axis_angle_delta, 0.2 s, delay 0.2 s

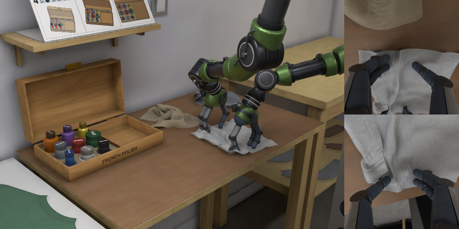R 299 95 837, 0 -1 -100, -16 -99 1, 47, tips 0 -32 145, 12 32 147, -12 32 146. L 480 64 837, 0 2 -100, -15 -99 -2, 47, tips 0 31 145, 12 -33 147, -12 -33 147. Base. Camera -589 1169 1527, 71 -59 -39, -64 -77 1

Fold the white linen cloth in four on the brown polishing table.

right position: 0.0 -0.1 -0.3; rotation: -0.87 0.18 0.45 0.3; gripper: 0.9; thumb: 0.0 2.4 -0.8; index: 0.0 -1.8 -0.5; middle: 0.0 -1.9 -0.5
left position: -0.1 0.1 -0.3; rotation: 0.82 0.48 -0.31 0.3; gripper: 0.9; thumb: 0.0 -2.3 -0.7; index: 0.0 1.9 -0.5; middle: 0.0 1.9 -0.5
base: 0.0 0.0 0.0
